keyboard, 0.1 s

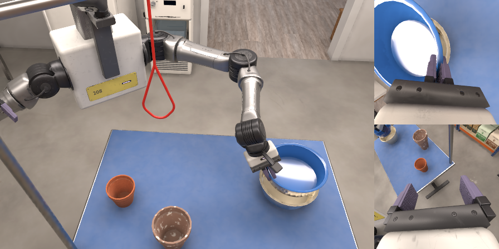R -523 586 554, 70 57 -43, -56 6 -83, 94. L 263 797 550, 44 86 -26, -89 40 -22, 7. Base. Camera 924, 0 72 70, 100 0 0

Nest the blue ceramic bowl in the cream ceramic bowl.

L> d1 f9 s1 x7
